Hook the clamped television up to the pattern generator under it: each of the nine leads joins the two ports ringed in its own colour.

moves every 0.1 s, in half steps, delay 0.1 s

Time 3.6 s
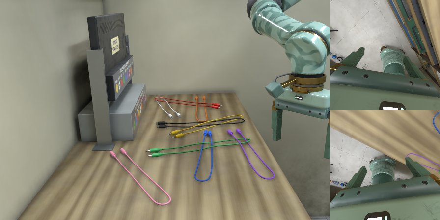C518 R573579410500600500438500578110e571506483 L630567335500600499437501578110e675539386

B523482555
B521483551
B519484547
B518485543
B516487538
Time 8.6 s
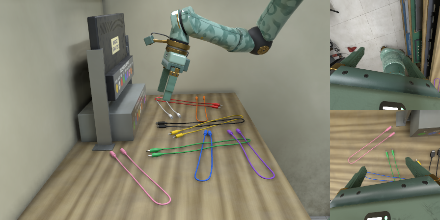C518 R499565487466594494488502599110e579533521 L647566322500600499416501554110e673539384

R495488531507504503500
R498494512
hold
hold
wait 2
R500506500e499500508 L500506500e500506500
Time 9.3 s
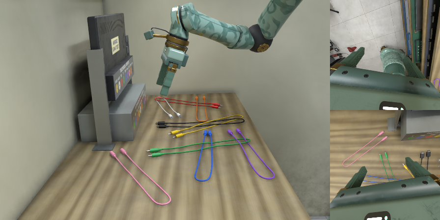C518 R498563492464593498490498600110e580531524 L647567322501600499416501554110e673539384

R500520500e497502519 L500520500e498522500
R502536500e496510525 L502538500e496538501
R500548500e496516525 L500550500e500548500
R500554500e497520521 L500554500e506550499
R500552500e497522517 L502550500e504548499
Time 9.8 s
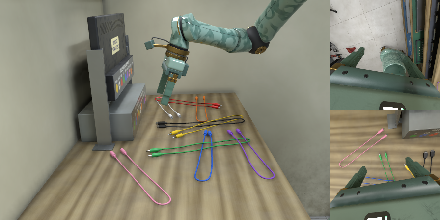C518 R498571492464593498490498600110e579533528 L646575322501600500416501554110e673545384

R502542500e496522513 L502544500e496546501
R500538500e496522513 L500540500e492544501
R500540500e496522513 L500540500e490544502
R500540500e496518513 L500540500e487544504
R502534500e494514515 L500534500e477540508
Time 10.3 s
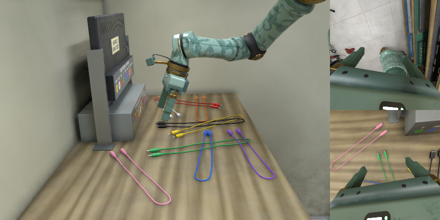C518 R498584492464593498490498600110e578539532 L647588322500600499416501554110e672560385

R502522502e492506515 L500520500e469530507
Re494496513
hold
R500498500
hold
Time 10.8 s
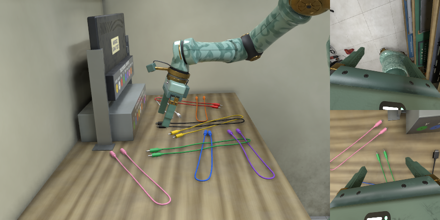C518 R498587492464593498490498600110e577539535 L646590322500600499416501554110e667564386

hold
R524496508500502500460
R552494518500502500460
R580496531500500500460
R596498541500504500461
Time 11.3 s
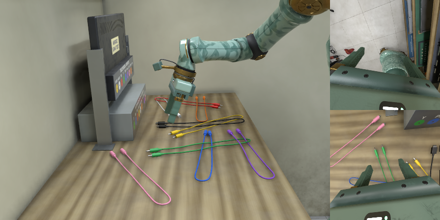C518 R507586496464593498491498600064e586539538 L646591322501600499416501554110e668564386

R600502550498524500500e622514500
R596506555498550500500e620532476
R584510555500570500500e598534468
R570512553500580500500e568526468
R553514552500584500500e541528469
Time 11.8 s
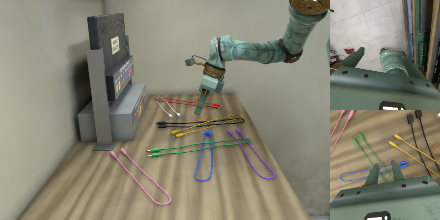C518 R529587508465593511528499596035e610543536 L647591322500600499416501554110e668564386

R543516550500586500500e521530468
R530518548500588500500e502536465
R522518547500588500500e488542462
R511522545502588500500
R503528542502586500500
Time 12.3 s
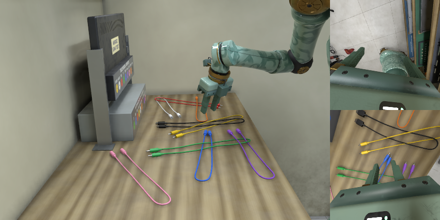C518 R538592522485593533591500541035e614554525 L647591322501600499416501554110e668564386

R494534539502584502500 L500498500
R491540534500580502500
R492542524500562500500
R492540512502540500500
R495526505502520500500
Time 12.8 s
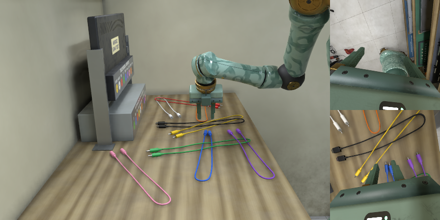C518 R537601529506593536599500485035e605562515 L646591322501600499416501554110e668564386

R498512500
hold
hold
hold
R502502502500500500495
R505504503500502500500
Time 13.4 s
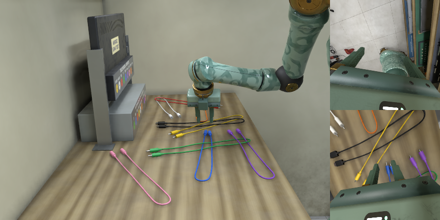C518 R536604529508593537598500479035e603564514 L647591322501600499416501554110e668564386

R505508503
R505510503
R507510505500502500500e508494509
R507510503
R505510503
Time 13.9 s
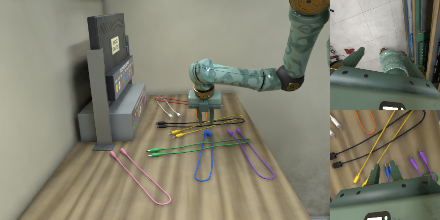C518 R537606530508593537597500478030e604563515 L647591322501600499416501554110e668564386

R502510502500502502500
R502510502
R504510501
R505510503
R502510502500502500500
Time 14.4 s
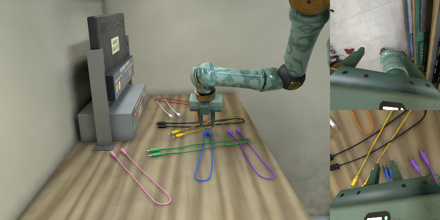C518 R538609531508593537597501477030e606562515 L647591322501600499416501554110e668564386

R500512502
R500512500
R500510500
R502510500
R500510500
